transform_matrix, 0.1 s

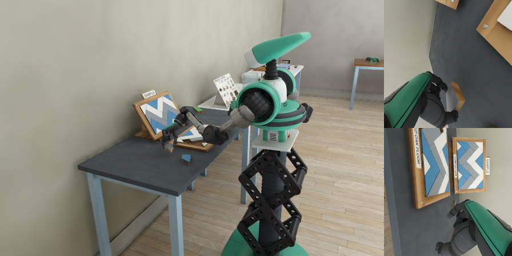R 361 -444 114, 33 -56 -76, 86 50 0, 39, tips 15 9 124, 15 84 126, 7 43 74, -10 40 66, -21 39 59. L 553 138 70, -29 62 -73, -95 -29 13, 28, tips 15 -18 124, 15 -76 125, 6 -45 63, -10 -42 56, -22 -42 51. Base. Camera -317 1500 773, 44 -83 -35, -89 -46 -3
right matrix: -0.383 0.865 0.325 0.361 0.661 0.502 -0.557 -0.444 -0.645 0.002 -0.764 0.114; gripper: 0.039; thumb: 0.015 0.009 0.124; index: 0.015 0.084 0.126; middle: 0.007 0.043 0.074; ring: -0.010 0.040 0.066; little: -0.021 0.039 0.059
left matrix: 0.128 -0.949 -0.289 0.553 -0.732 -0.287 0.619 0.138 -0.670 0.132 -0.731 0.070; gripper: 0.028; thumb: 0.015 -0.018 0.124; index: 0.015 -0.076 0.125; middle: 0.006 -0.045 0.063; ring: -0.010 -0.042 0.056; little: -0.022 -0.042 0.051
base: 0.000 0.000 0.000

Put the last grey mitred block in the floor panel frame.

right matrix: -0.383 0.864 0.325 0.361 0.661 0.503 -0.557 -0.444 -0.645 0.002 -0.764 0.114; gripper: 0.040; index: 0.014 0.084 0.126
left matrix: 0.166 -0.929 -0.331 0.549 -0.727 -0.342 0.596 0.134 -0.667 0.142 -0.732 0.065; gripper: 0.013; thumb: 0.016 -0.037 0.120; index: 0.017 -0.057 0.122; little: -0.021 -0.041 0.051
